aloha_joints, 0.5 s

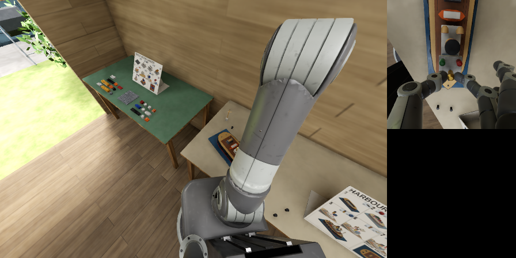R joints 10 19 -35 143 23 23 -11, 300 -237 185, 3 -6 -100, 41 -91 7, 11, tips 0 -20 175, 30 95 176, 0 15 177, -30 106 171. Torso joints 888. Base. Camera 11 148 926, 57 -7 -82, -12 -99 0
[0.178, 0.334, -0.610, 2.500, 0.406, 0.397, -0.190, 0.07, 0.000, -0.020, 0.175, 0.030, 0.095, 0.176, 0.000, 0.015, 0.177, -0.030, 0.106, 0.171, 0.888, 0.000, 0.000, 0.000]

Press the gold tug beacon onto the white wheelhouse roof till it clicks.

[0.212, 0.353, -0.575, 2.500, 0.445, 0.374, -0.216, 0.00, 0.000, -0.006, 0.170, 0.030, 0.095, 0.176, 0.000, -0.006, 0.168, -0.030, 0.108, 0.170, 0.888, 0.000, 0.000, -0.001]
